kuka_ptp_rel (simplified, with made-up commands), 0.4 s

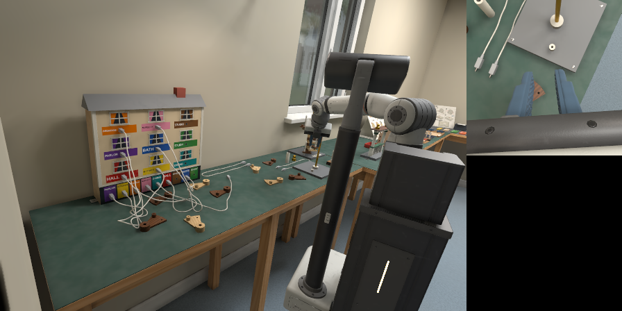R joints -50 -1 101 -22 56 46, 429 337 943, 50 12 -86, 23 -97 0, 24. Torso joints 194. Base. Camera -781 81 1246, 82 47 -32, 52 -85 9

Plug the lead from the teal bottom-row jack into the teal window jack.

PTP_REL {A1 -0.07, A2 0.47, A3 -0.35, A4 -0.01, A5 0.08, A6 0.05}
SET_base({forward 1.2, left -1.6, turn_left 13.79})
